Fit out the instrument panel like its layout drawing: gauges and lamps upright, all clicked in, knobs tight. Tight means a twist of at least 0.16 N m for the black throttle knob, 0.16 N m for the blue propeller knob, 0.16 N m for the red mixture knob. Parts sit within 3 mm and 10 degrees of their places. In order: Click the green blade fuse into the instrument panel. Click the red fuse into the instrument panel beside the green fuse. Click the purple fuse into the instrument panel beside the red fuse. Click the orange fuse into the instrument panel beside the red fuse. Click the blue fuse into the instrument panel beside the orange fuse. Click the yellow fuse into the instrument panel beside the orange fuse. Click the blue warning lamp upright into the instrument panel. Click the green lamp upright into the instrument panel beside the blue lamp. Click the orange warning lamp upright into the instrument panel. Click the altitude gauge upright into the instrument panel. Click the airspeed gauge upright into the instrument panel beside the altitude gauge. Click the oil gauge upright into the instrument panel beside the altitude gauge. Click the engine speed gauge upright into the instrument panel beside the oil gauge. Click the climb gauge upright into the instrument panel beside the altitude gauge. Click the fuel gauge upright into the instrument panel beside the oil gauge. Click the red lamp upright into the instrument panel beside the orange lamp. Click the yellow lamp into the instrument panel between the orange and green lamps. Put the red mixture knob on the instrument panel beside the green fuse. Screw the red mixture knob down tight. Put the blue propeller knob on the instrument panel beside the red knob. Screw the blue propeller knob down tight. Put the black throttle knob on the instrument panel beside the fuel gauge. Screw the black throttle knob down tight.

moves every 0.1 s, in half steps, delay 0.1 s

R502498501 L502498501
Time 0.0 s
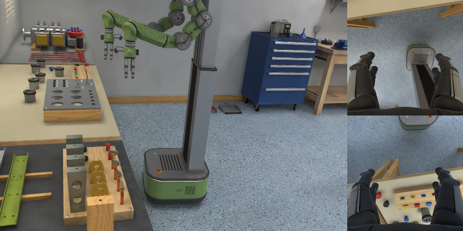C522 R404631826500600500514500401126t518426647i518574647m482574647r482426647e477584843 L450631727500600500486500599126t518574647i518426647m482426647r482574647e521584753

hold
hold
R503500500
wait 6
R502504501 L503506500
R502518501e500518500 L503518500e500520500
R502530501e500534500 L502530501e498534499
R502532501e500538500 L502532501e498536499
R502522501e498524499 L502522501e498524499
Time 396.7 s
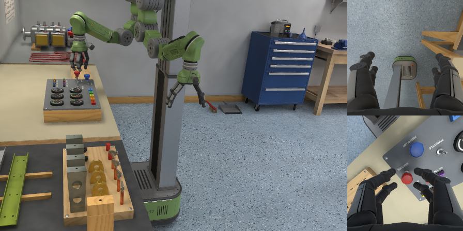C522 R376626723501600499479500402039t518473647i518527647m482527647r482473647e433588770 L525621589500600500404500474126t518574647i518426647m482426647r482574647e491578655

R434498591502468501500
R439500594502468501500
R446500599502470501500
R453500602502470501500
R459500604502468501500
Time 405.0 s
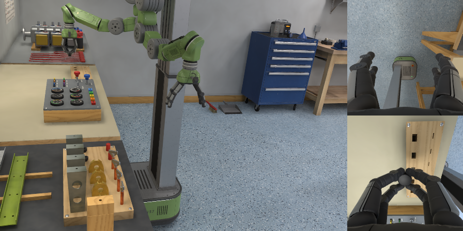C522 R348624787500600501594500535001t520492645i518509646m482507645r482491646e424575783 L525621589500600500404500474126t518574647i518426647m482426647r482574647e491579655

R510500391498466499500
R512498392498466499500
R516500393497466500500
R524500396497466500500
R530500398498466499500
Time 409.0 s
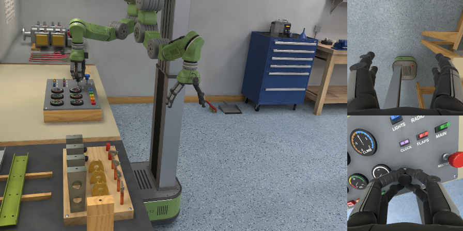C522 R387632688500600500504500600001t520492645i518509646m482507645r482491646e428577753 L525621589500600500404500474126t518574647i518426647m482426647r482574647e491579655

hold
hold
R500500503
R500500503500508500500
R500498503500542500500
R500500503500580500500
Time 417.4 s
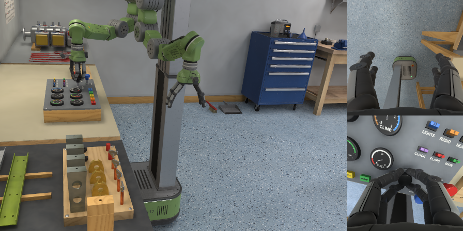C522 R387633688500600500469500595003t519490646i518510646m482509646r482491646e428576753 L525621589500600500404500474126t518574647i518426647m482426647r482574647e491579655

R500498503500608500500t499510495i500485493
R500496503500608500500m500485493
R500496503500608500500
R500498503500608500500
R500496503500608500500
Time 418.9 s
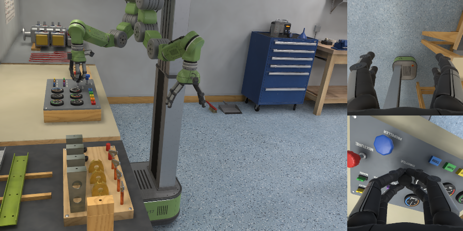C522 R387633688500600500547500412002t519491645i518509646m482508646r482491645e427589751 L524621589500600500404500474126t518574647i518426647m482426647r482574647e491579655

R502496504500606500500
R502496504500608500500
R502496504500608500500
R502496504499608502500
R502496504499608502500
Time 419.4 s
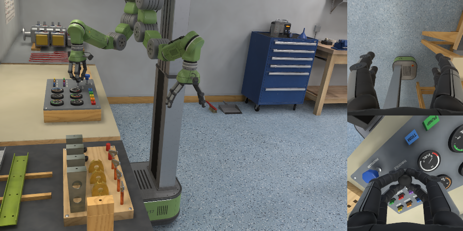C522 R387633688500600501449500414002t519491645i518509646m482508646r482491645e426593750 L524621589500600500404500474126t518574647i518426647m482426647r482574647e491579655

R502496504500608500500
R502496504498608499500
R502496504500584500500
R502496504500540500500
hold
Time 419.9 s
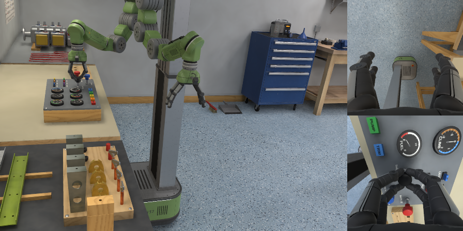C522 R387633688500600500401500485002t519491645i518509646m482508646r482491645e426596750 L524621589500600500404500474126t518574647i518426647m482426647r482574647e491579655

hold
Rt499509496
Rt499505498i500491496m500491496r500508496
R503498502t499497500i500501499m500502499r500499499
Rt499492501i500508501m500509501r500492501
Rt499491501i500509501m500510501r500491501
Rt499492501i500508501m500509501r500491502
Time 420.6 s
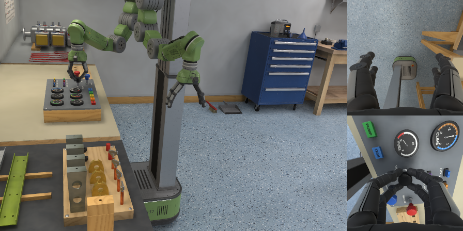C522 R387633688500600500401500486016t518484646i518516646m482515646r482485646e426596750 L525621589500600500404500474126t518574647i518426647m482426647r482574647e491579655

R500500503t500497500i500504500r500496500
Rt501500500i500501500m500501500r500499500
R500498503500492500500t500501500i500499500m500499500r500501500
R500498503500456500500
R500500503500416500500
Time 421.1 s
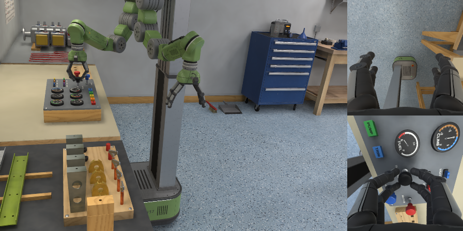C522 R387633688500600500407500463021t518482647i518518647m482518647r482482647e426595750 L524621589500600500404500474126t518574647i518426647m482426647r482574647e491579655

R500500503500396500500
R503498502500392500500
R503498502500394500500
R500500503500394500500
R500498503500392500500
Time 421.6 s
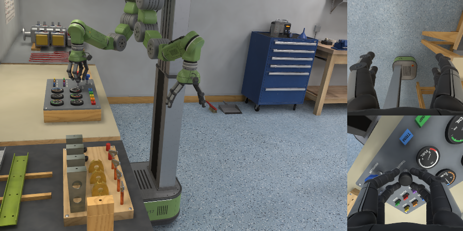C522 R387633688500600500472500404021t518482647i518518647m482518647r482482647e427593750 L525621589500600500404500474126t518574647i518426647m482426647r482574647e491579655

R500498503498392499500
R500498503498394499500
R500500503500394500500
R502498501500394500500
R502498501500394500500
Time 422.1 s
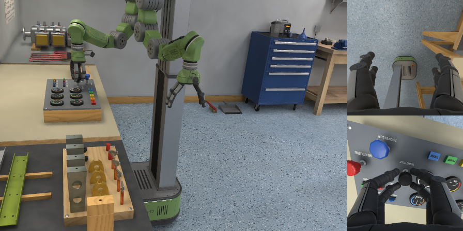C522 R387633688500600500566500425021t518482647i518518647m482518647r482482647e427589751 L525621589500600500404500474126t518574647i518426647m482426647r482574647e491579655

R502498501500392500500
R502500504499392502500
R502500504499394502500
R500498503500394500500
R500498503500394500500
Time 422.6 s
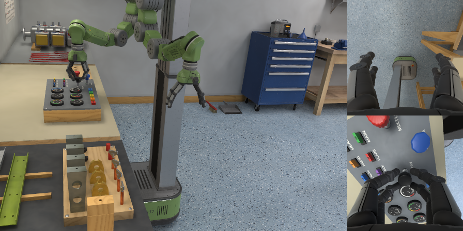C522 R387633688500600500599500517021t518482647i518518647m482518647r482482647e427586752 L525621589500600500404500474126t518574647i518426647m482426647r482574647e491579655

R500500503500394500500
R500500503500392500500
R502498501500392500500
R500498503500394500500
R500500503500394500500
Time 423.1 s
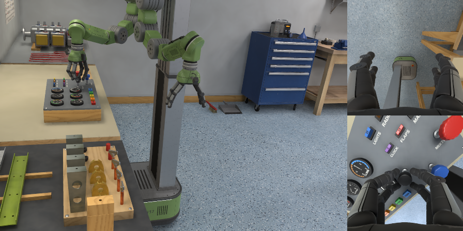C522 R387633688500600501537499593021t518482647i518518647m482518647r482482647e428582752 L525621589500600500404500474126t518574647i518426647m482426647r482574647e491579655

R500498503497394500500
R502498501497394500500
R502500504500392500500
R500498503500392500500
R502498501500394500500
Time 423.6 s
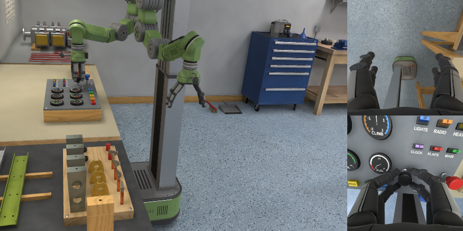C522 R387633688500600500441500581021t518482647i518518647m482518647r482482647e428578753 L525621589500600500404500474126t518574647i518426647m482426647r482574647e491579655

R500498503500402500500
R500500503500438500500
R500500503500478500500
hold
Rt500503500i500497500m500497500r500503500
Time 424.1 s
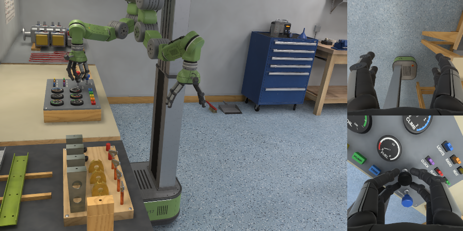C522 R387633688500600501411500545019t518482647i518518647m482518647r482482647e428576753 L525621589500600500404500474126t518574647i518426647m482426647r482574647e491579655

Rt500505500i500495500m500495500r500505500
Rt500505500i500495500m500495500r500505500
Rt500505500i500495500m500495500r500505500
Rt501500500i500495500m500495500r500505500
Rt500499500i500499500m500495500r500503500
Rt500504498i500495498m500495498r500505498
Rt500509497i500490495m500491495r500510495
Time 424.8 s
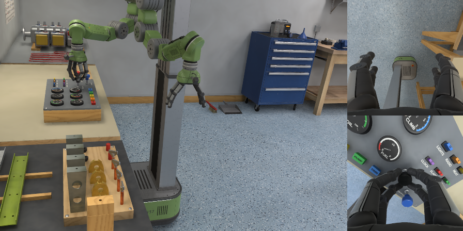C522 R387633688500600501411500545009t519487647i518512647m482510647r482488647e428576753 L525621589500600500404500474126t518574647i518426647m482426647r482574647e491579655

R502498501500506500500t500510496i500488494m500489494r500512494
R502498501499544502500i500488495m500491496
R502496501499586502500
R500496503500604500500t499507497m500491496r500510496
R500496503498608499500t499509497i500487494m500489495r500512495
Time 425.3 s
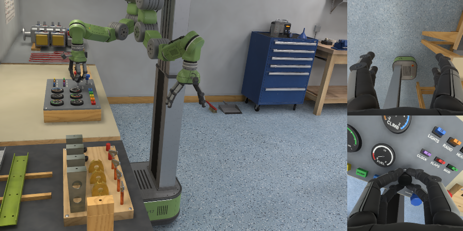C522 R387633688500600500446500584005t519489646i518510646m482509645r482491645e428579753 L525621589500600500404500474126t518574647i518426647m482426647r482574647e491579655

R502496501500608500500t499510496i500486493m500487494r500514494
R502496501500608500500i500485493
R500496503499608502500t499510496i500484493m500486494r500514494
R500496503500608500500
R500496503500608500500
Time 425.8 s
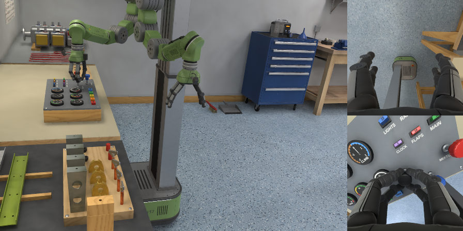C522 R387633688500600500543500590004t519490646i518510646m482508645r482491646e428583752 L525621589500600500404500474126t518574647i518426647m482426647r482574647e491579655

R500498503500608500500
R500498503500608500500
R500496503500608500500
R500496503500608500500
R500498503500608500500
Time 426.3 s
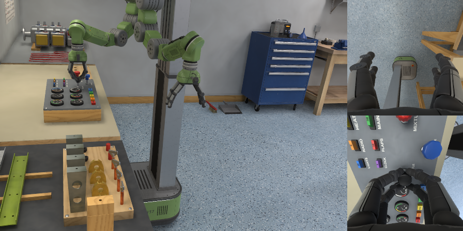C522 R387633688500600500600500510003t519490646i518510646m482508645r482491646e427588752 L525621589500600500404500474126t518574647i518426647m482426647r482574647e491579655

R500496503500608500500
R502496504500608500500
R502496504500608500500
R502496504500608500500t499511496r500515493
R502496504500608500500
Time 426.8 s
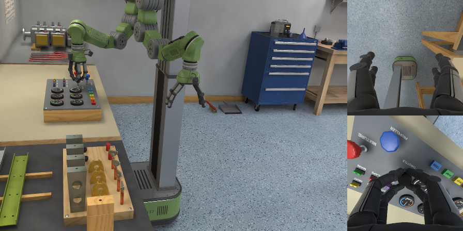C522 R387633688500600500552500414003t519491646i518510646m482508645r482492646e427591751 L524621589500600500404500474126t518574647i518426647m482426647r482574647e491579655

R502496504500608500500
R502496504498608499500t499511495i500483492m500485493r500515493
R502496504498608499500
R502498504500608500500
R502496504500608500500
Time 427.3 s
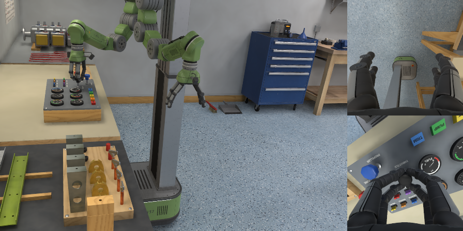C522 R387633688500600500463500407003t519491646i518510646m482508646r482492646e426595750 L524621589500600500404500474126t518574647i518426647m482426647r482574647e491579655

R502496504500606500500
R502496501500606500500
R502496501500608500500
R502496504500602500500
R500496503500562500500
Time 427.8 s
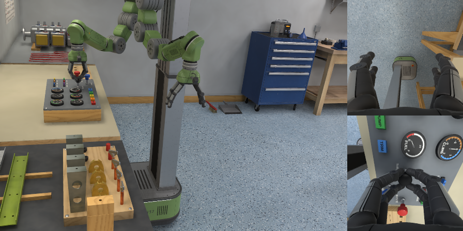C522 R387633688501600500401501486003t519491646i518510646m482508646r482492646e426597749 L524621589500600500404500474126t518574647i518426647m482426647r482574647e491579655

R500496503499522502500
hold
hold
hold
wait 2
R502494501
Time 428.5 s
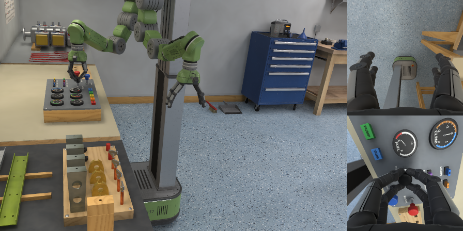C522 R387633688500600500400500490003t519491646i518510646m482508645r482492646e426598749 L524621589500600500404500474126t518574647i518426647m482426647r482574647e491579655

hold
R500494503500500500500
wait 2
Rt499509495i500485493m500487494r500513493
R503496502t499502498i500494497m500496498r500504497
Rt499494500i500504500m500506501r500494500
Rt499491500i500508500m500510501r500491500
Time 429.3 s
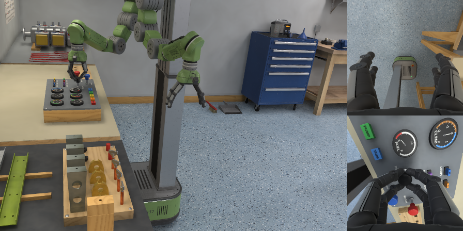C522 R387633688500600500400500490009t519488646i518512646m482511646r482488646e426597749 L524621589500600500404500474126t518574647i518426647m482426647r482574647e491579655

Rt499491501i500508500m500510501r500491501
Rm500508501r500492501
Rt500499500i500502500m500503500r500498500
R500500503t500501500m500499500
R500500503500476500500m500499500r500501500
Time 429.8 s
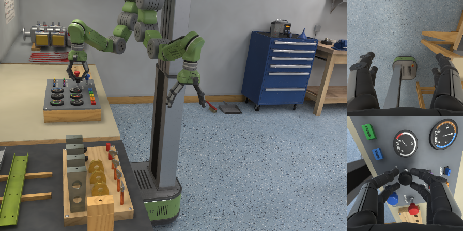C522 R387633688500600500400500490021t518481647i518518646m482519647r482481646e426597749 L525621589500600500404500474126t518574647i518426647m482426647r482574647e491579655

R500500503500434500500m500499500
R500498503500404500500
R500498503500394500500
R502500504500392500500
R500498503500394500500
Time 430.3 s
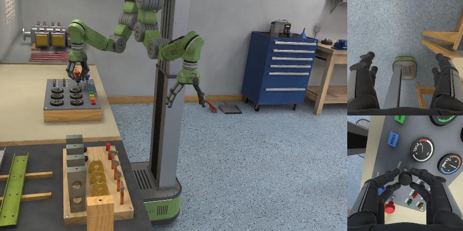C522 R387633688500600500441500419021t518482647i518518646m482518647r482481647e426595750 L525621589500600500404500474126t518574647i518426647m482426647r482574647e491579655

R500498503500394500500
R500498503500394500500
R500500503500394500500
R502500501500394500500
R502498501500394500500
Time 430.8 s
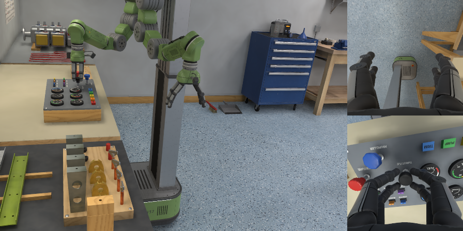C522 R387633688500600500546500411021t518482647i518518646m482518647r482481647e426593750 L525621589500600500404500474126t518574647i518426647m482426647r482574647e491579655

R503498502500394500500
R500498503500394500500
R500498503500392500500
R500498503500392500500
R502500504498394499500
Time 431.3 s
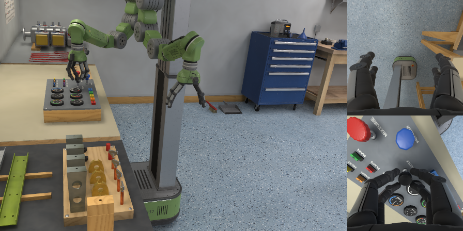C522 R387633688500600500600500492021t518482647i518518646m482518647r482481647e427589751 L525621589500600500404500474126t518574647i518426647m482426647r482574647e491579655

R500498503498394499500
R500500503500394500500
R502498501499394502500
R502498501499394502500
R500498503500394500500
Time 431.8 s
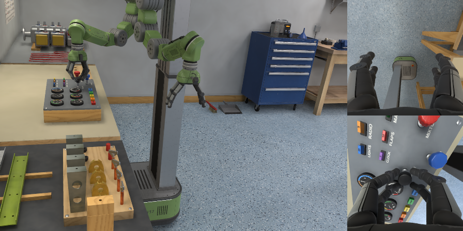C522 R387633688500600500560500580021t518482647i518518646m482518647r482481647e427586752 L525621589500600500404500474126t518574647i518426647m482426647r482574647e491579655

R500500503500394500500
R500500503500394500500
R500498503500394500500
R502498504500394500500
R503498502498394499500
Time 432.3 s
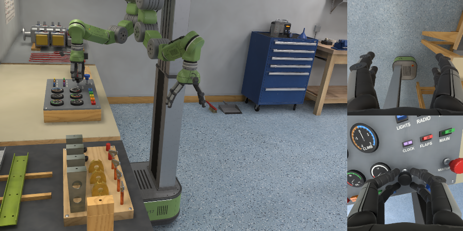C522 R387633688500600501474499597021t518482647i518518646m482518647r482481647e428582752 L525621589500600500404500474126t518574647i518426647m482426647r482574647e491579655

R502498501498394499500
R500500503499394502500
R500500503499418502500
R500498503500460500500e500480500 Le501502498
hold
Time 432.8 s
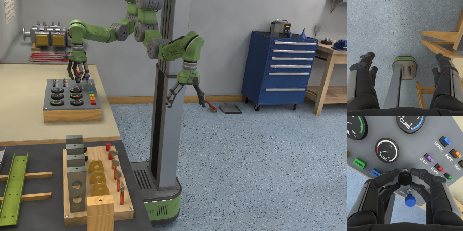C522 R387633688500600500414500551021t518482647i518518646m482518647r482481647e428578753 L525621589500600500404500474126t518574647i518426647m482426647r482574647e491579655

hold
Rt500505500i500496500m500495500r500505500
hold
Rt500505500i500496500m500495500r500505500
Rt500506500i500496500m500494500r500505500
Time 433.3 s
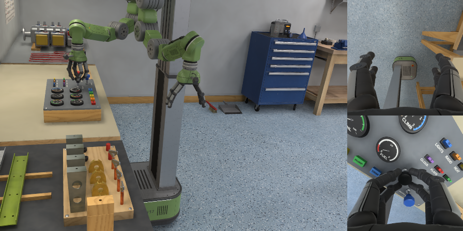C522 R387633688500600500414500551013t518486647i518515646m482514647r482486647e428577753 L525621589500600500404500474126t518574647i518426647m482426647r482574647e491579655

Rt500500499i500496500m500495500r500505500
Ri500495500m500499500r500505500
Rt500499499i500501500r500506500
Rr500506499
Ri500497499m500497499r500503499
Rt500505498i500489496m500490496r500508496
Rt500508497i500485495m500486494r500513494
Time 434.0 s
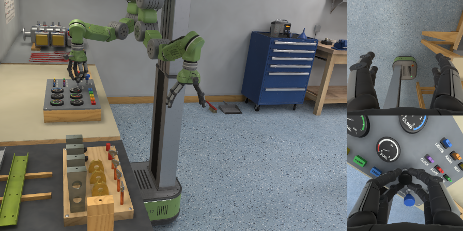C522 R387633688500600500414500551009t518487646i518512646m482509646r482491647e428577753 L525621589500600500404500474126t518574647i518426647m482426647r482574647e491579655

Rr500513494
R502498501500524500500
R502498501500566500500
R502498501500596500500
R502498501500608500500t500508497i500487494m500488495r500514494
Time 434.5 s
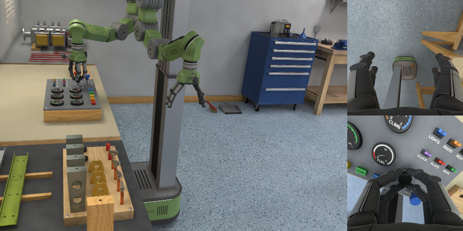C522 R387633688500600500443500582006t519488646i518510646m482507646r482492647e428579753 L524621589500600500404500474126t518574647i518426647m482426647r482574647e491579655

R502498501499608502500i500485493m500487494r500515492
R500498503499608502500t500510496i500483493m500485493r500517492
R500498503500608500500
R499498502500608500500t499509496
R499498502500608500500i500484492
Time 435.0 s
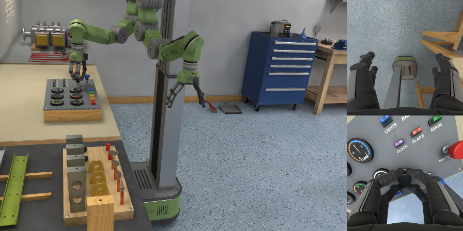C522 R387633688500600500540500591003t519490645i518509646m482507645r482492646e428583752 L525621589500600500404500474126t518574647i518426647m482426647r482574647e491579655

R499498502500608500500
R499498502500608500500
R499498504500608500500
R499498504500608500500
R499498504500608500500
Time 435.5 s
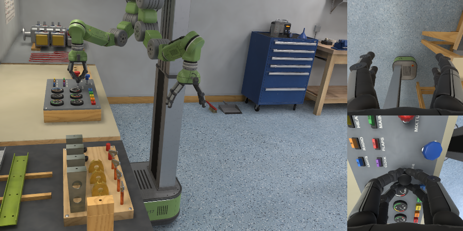C522 R387633688500600500599500513003t519490645i518509646m482507645r482492647e427587752 L525621589500600500404500474126t518574647i518426647m482426647r482574647e491579655

R499498504500608500500
R499498504500608500500
R501498506500608500500
R501498506500608500500
R501498506500608500500
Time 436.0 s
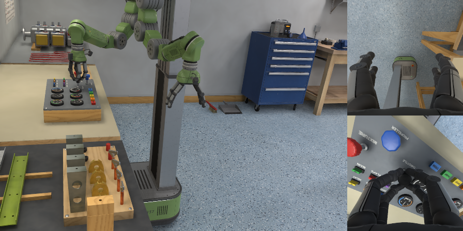C522 R387633687500600500563500423003t519490645i518509646m482507645r482493646e427591751 L524621589500600500404500474126t518574647i518426647m482426647r482574647e491579655

R501498506500608500500
R501498506500608500500
R502498504500608500500
R504498505500608500500
R504498505500608500500
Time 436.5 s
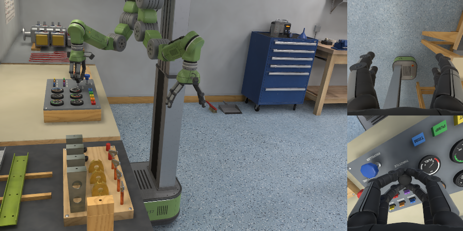C522 R387633688500600500457500410003t519490645i518510646m482507645r482493646e426594750 L524621589500600500404500474126t518574647i518426647m482426647r482574647e491579655

R502498504500608500500
R502498504500608500500
R502498504500608500500
R503498502500608500500
R503498502500584500500
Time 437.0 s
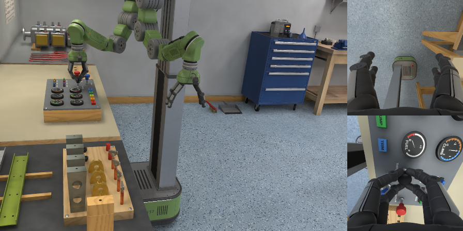C522 R387633688500600501402500479003t519490645i518509646m482507645r482493646e426596749 L524621589500600500404500474126t518574647i518426647m482426647r482574647e491579655

R503498502498540499500
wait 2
Ri500484493
Rt499504498i500489495m500491496r500510495
Rt499497500i500500498m500503499r500498498
Rt499493501i500507500m500510501r500490500
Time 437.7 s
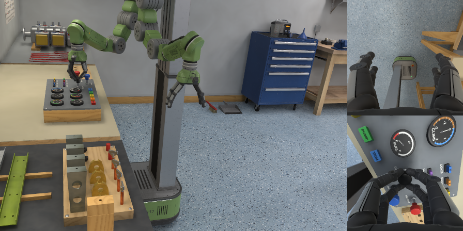C522 R387633688500600500400500497007t519488645i518511646m482508645r482491646e426597749 L524621589500600500404500474126t518574647i518426647m482426647r482574647e491579655

Rt499492501i500508500m500511501r500489500
Rt500493501i500508501m500511501r500489501
Rt500497501i500504501m500505501r500495501
Rt500500501i500501500m500501500r500499500
R500500503500492500500t500501500r500501500
